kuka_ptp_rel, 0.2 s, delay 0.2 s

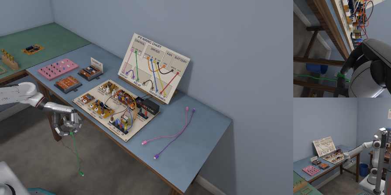R joints -27 -5 129 -86 87 36, 457 -37 845, -24 -67 -70, 93 -36 2, 0, tips 25 52 154, 26 82 156, 9 64 89, -14 61 79, -31 60 72. Torso joints 290. Base. Camera 136 -671 1719, 62 42 -66, 63 -77 11

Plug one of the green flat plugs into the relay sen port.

PTP_REL {A1 -0.02, A2 -0.03, A3 0.07, A4 0.00, A5 0.00, A6 0.04}
SET_torso({t1 17.1})
